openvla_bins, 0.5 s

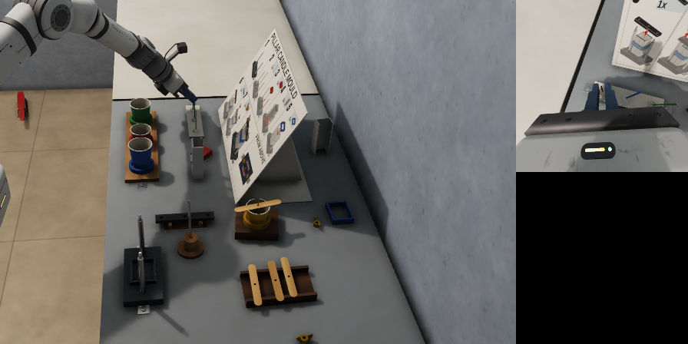R -192 -216 1812, 53 43 73, 47 57 -67, 10. Base. Camera 1821, 6 -78 -62

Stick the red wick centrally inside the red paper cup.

128 123 124 128 128 128 1 128 128 128
